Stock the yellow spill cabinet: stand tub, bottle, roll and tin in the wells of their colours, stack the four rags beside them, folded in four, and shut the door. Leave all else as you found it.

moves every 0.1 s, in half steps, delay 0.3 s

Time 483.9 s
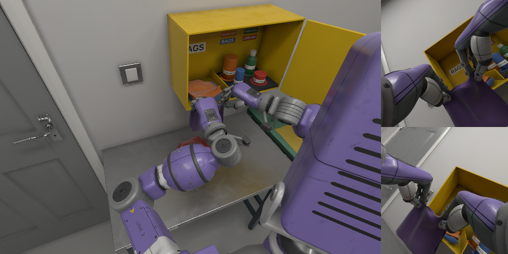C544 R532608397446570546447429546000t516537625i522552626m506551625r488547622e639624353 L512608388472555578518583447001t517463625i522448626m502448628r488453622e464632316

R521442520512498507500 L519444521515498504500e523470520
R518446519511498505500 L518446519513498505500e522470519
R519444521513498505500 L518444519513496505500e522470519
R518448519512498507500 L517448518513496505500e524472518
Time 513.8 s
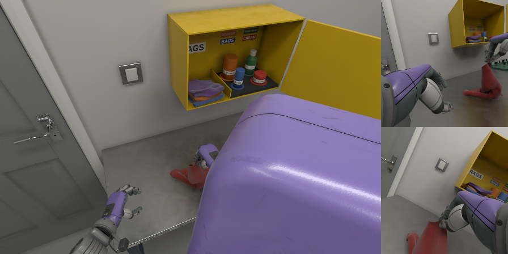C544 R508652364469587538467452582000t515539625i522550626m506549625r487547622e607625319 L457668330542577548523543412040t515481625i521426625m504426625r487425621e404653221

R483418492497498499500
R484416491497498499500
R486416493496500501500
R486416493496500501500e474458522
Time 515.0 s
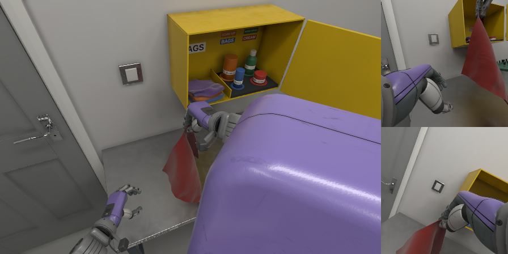C544 R500608361468589532465458584000t515539625i522550626m506549626r487547622e593607331 L457668330542577548523543412040t515481625i521426625m504426625r487425621e404654221

hold
hold
hold
hold
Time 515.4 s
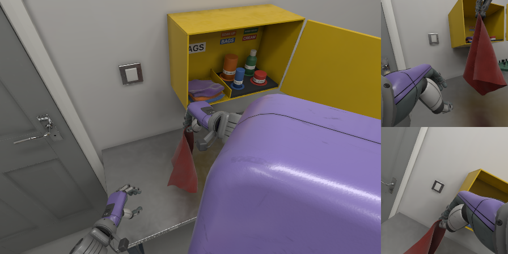C544 R500608361468589532465458584000t515539625i522550626m506549626r487547622e593607331 L457668330542577548523543412040t515481625i521426625m504426625r487425621e404654221

hold
hold
hold
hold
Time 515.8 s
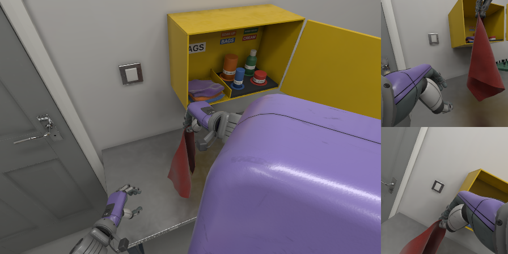C544 R500608361468589532465458584000t515539625i522550626m506549626r487547622e593607331 L457668330542577548523543412040t515481625i521426625m504426625r487425621e404654221

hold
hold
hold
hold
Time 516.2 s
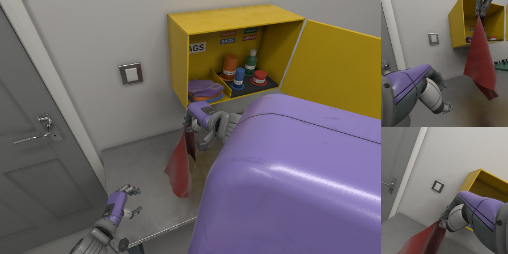C544 R500608361468589532465458584000t515539625i522550626m506549626r487547622e593607331 L457668330542577548523543412040t515481625i521426625m504426625r487425621e404654221

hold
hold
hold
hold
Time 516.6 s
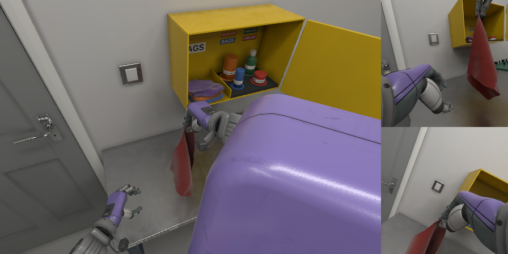C544 R500608361468589532465458584000t515539625i522550626m506549626r487547622e593607331 L457668330542577548523543412040t515481625i521426625m504426625r487425621e404654221

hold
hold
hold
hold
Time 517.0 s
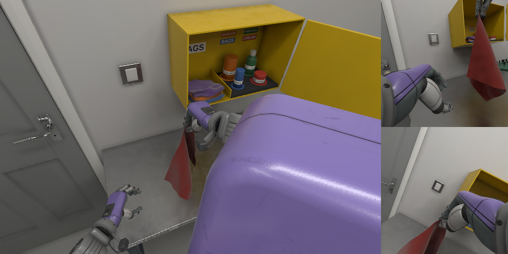C544 R500608361468589532465458584000t515539625i522550626m506549626r487547622e593607331 L457668330542577548523543412040t515481625i521426625m504426625r487425621e404654221

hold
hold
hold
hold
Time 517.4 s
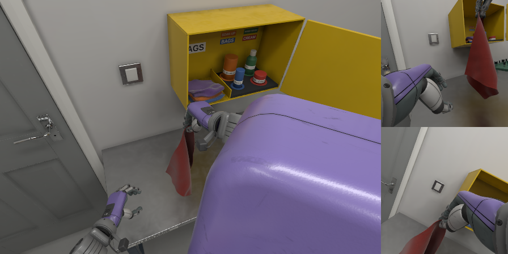C544 R500608361468589532465458584000t515539625i522550626m506549626r487547622e593607331 L457668330542577548523543412040t515481625i521426625m504426625r487425621e404654221

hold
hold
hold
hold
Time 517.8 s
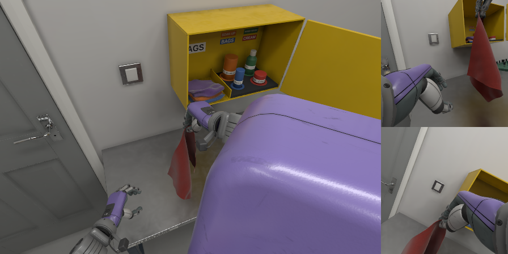C544 R500608361468589532465458584000t515539625i522550626m506549626r487547622e593607331 L457668330542577548523543412040t515481625i521426625m504426625r487425621e404654221

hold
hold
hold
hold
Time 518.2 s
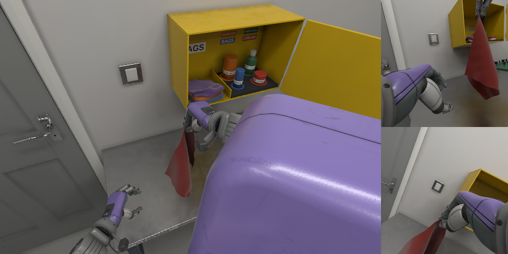C544 R500608361468589532465458584000t515539625i522550626m506549626r487547622e593607331 L457668330542577548523543412040t515481625i521426625m504426625r487425621e404654221

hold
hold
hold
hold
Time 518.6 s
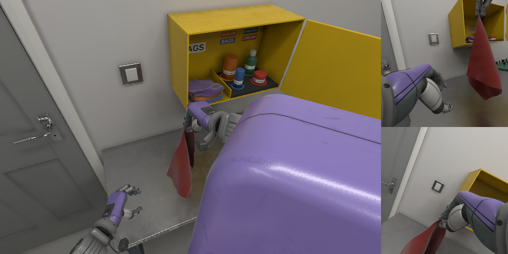C544 R500608361468589532465458584000t515539625i522550626m506549626r487547622e593607331 L457668330542577548523543412040t515481625i521426625m504426625r487425621e404654221

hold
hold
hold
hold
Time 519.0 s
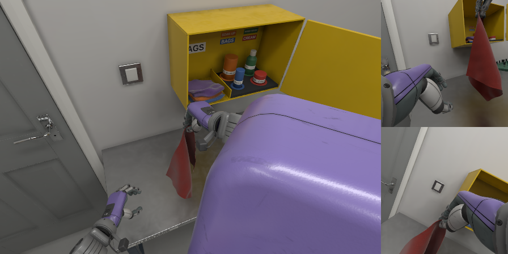C544 R500608361468589532465458584000t515539625i522550626m506549626r487547622e593607331 L457668330542577548523543412040t515481625i521426625m504426625r487425621e404654221

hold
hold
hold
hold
